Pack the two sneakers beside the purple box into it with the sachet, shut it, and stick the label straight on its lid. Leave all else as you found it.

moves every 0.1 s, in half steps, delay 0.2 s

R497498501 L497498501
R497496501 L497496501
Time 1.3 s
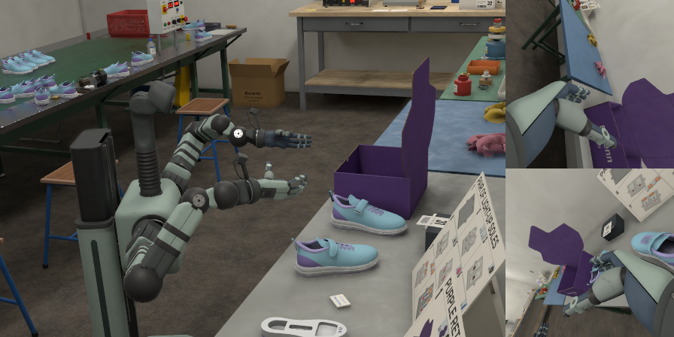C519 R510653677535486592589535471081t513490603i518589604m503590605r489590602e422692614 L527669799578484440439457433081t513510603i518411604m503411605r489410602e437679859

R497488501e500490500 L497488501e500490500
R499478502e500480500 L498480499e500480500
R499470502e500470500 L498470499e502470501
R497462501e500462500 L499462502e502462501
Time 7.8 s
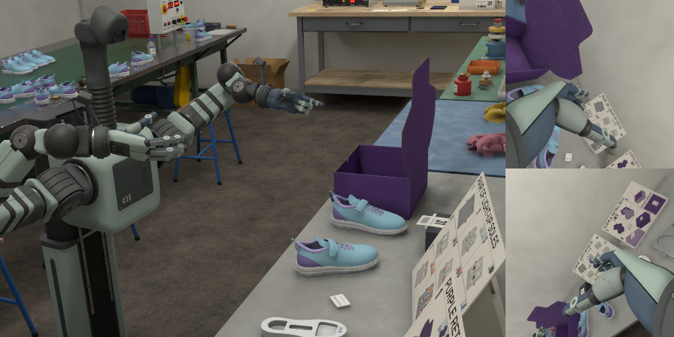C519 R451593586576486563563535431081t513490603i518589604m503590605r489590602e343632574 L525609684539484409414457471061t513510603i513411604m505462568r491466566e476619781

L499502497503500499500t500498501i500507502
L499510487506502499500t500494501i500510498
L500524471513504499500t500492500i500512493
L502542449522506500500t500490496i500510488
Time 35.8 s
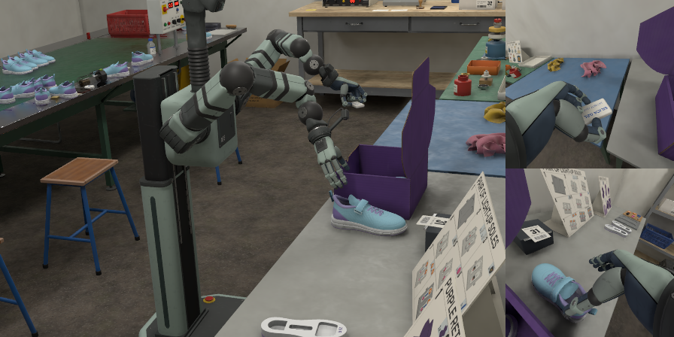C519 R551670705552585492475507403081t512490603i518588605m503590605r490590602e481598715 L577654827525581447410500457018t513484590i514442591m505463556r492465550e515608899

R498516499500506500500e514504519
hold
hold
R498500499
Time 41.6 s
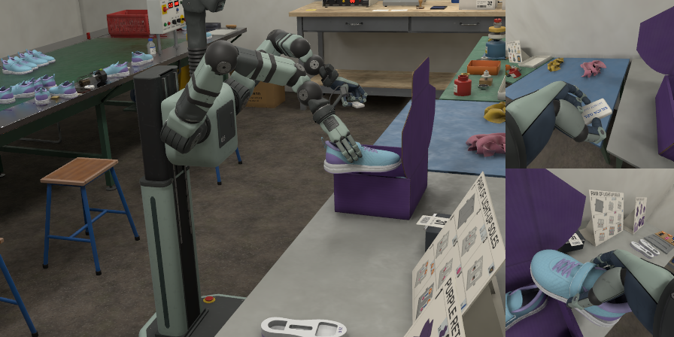C519 R559655717549586515517507402061t513500605i518572605m503574605r489574602e471585724 L577654827525581447410500457018t513484590i514442591m505463556r492465550e515608899

R514500537500464500500
R514500537500464500500
R514500537500462500500t500533497r501494499
R514498537501462498500
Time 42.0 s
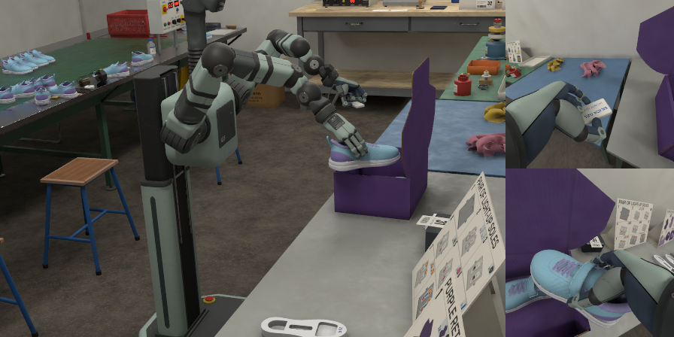C519 R562656725544586528543507410061t513500605i518572605m503574605r489574602e469586720 L577654827525581447410500457018t513484590i514442591m505463556r492465550e515608899

R515498536501464498500
R514500537500464500500
R514500537500464500500
R514500537500464500500
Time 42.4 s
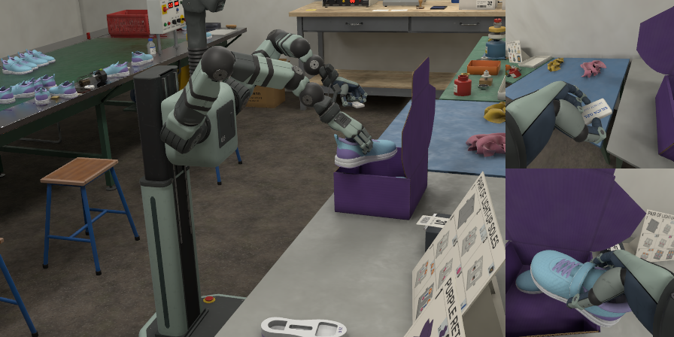C519 R566656734534585539566507425061t512500605i518572605m503574605r490574602e469588717 L577654827525581447410500457018t513484590i514442591m505463556r492465550e515608899

R514500537500462500500
R515500536499464497500
R514500533501468498500
R509498527500474500500
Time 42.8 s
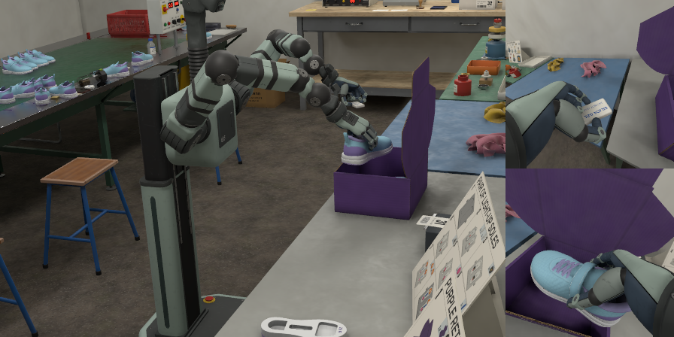C519 R569656743522586547584508446061t512500605i518572605m503574605r490574602e472591715 L577654827525581447410500457018t513484590i514442591m505463556r492465550e515608899

R504498517500484500500
R500498507
R499498502501498498500
hold
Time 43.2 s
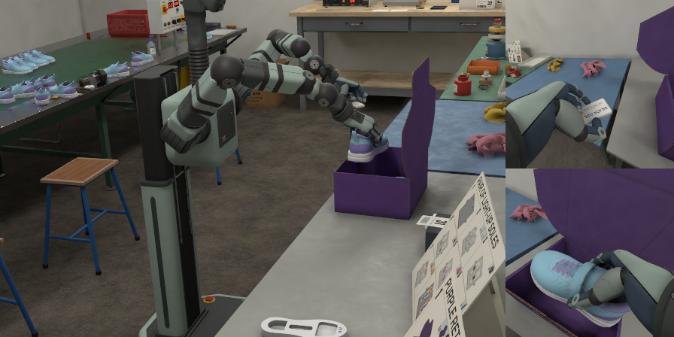C519 R571657748513586550593507463061t512500605i518572605m503574605r490574602e475593715 L577654827525581447410500457018t513484590i514442591m505463556r492465550e515608899

R497498498
hold
hold
hold
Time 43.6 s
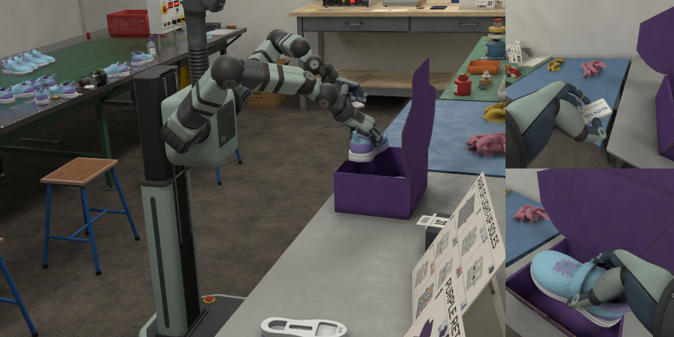C519 R571657749513585550593507464061t512500605i518572605m503574605r490574602e475593715 L577654827525581447410500457018t513484590i514442591m505463556r492465550e515608899

hold
hold
hold
hold
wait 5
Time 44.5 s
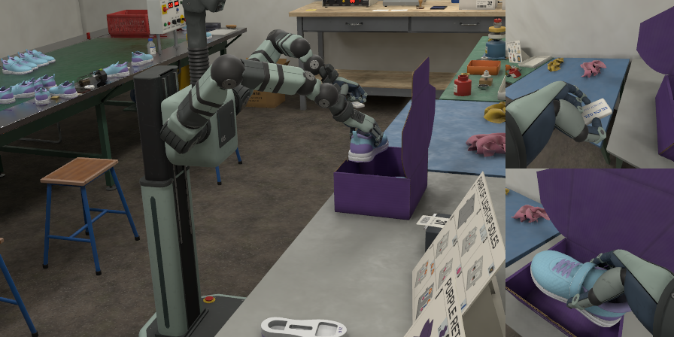C519 R571657749513585550593507464061t512500605i518572605m503574605r490574602e475593715 L577654827525581447410500457018t513484590i514442591m505463556r492465550e515608899

hold
hold
hold
hold
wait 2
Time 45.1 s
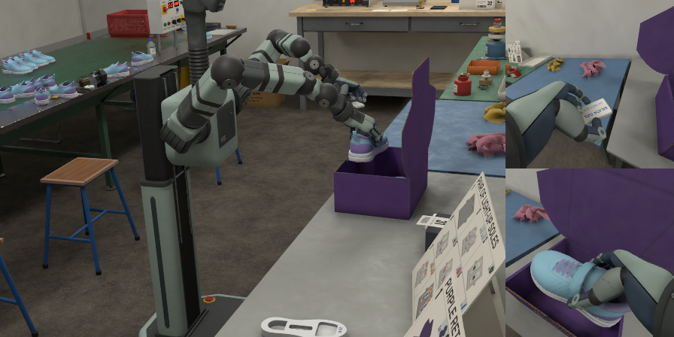C519 R571657749513585550593507464061t512500605i518572605m503574605r490574602e475593715 L577654827525581447410500457018t513484590i514442591m505463556r492465550e515608899

hold
hold
hold
hold
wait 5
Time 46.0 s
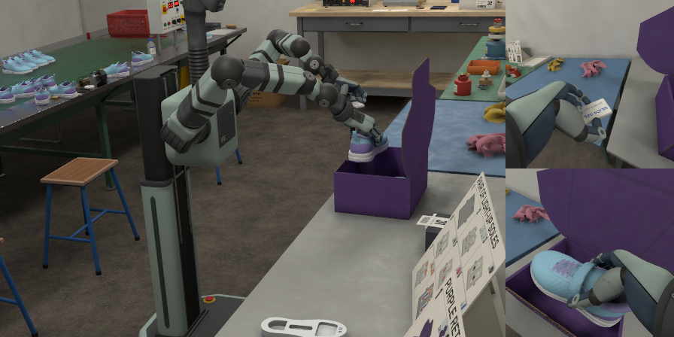C519 R571657749513585550593507464061t512500605i518572605m503574605r490574602e475593715 L577654827525581447410500457018t513484590i514442591m505463556r492465550e515608899

R498500499500496500500
R500506500500490500500
R501520498500486500500
R502534497500484500500
R501550498500490500500
R498564499500496500500
